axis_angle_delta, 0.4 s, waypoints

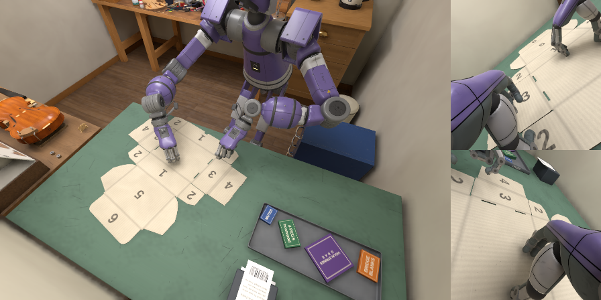R 609 -75 18, 0 -1 -100, 56 83 -1, 62, tips 15 8 124, 22 84 125, 3 85 125, -12 86 122. L 508 130 39, 17 -3 -98, -98 13 -17, 33, tips 15 -13 109, 15 -80 110, 6 -44 74, -10 -41 66. Base. Camera 933 406 747, -50 -33 -80, -55 83 0

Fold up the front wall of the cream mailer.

right position: -0.5 -0.4 -1.8; rotation: -0.80 0.59 0.14 3.0; gripper: 6.2; thumb: 0.0 0.0 0.0; index: -0.1 -1.1 0.0; middle: 0.0 1.1 0.2; ring: 0.0 -0.1 0.0
left position: -3.3 -5.8 1.0; rotation: -0.06 0.97 -0.22 0.1; gripper: 3.4; thumb: 0.0 0.0 0.0; index: 0.0 0.0 0.0; middle: 0.0 0.0 0.1; ring: 0.0 0.0 0.0
base: 0.0 0.0 0.0
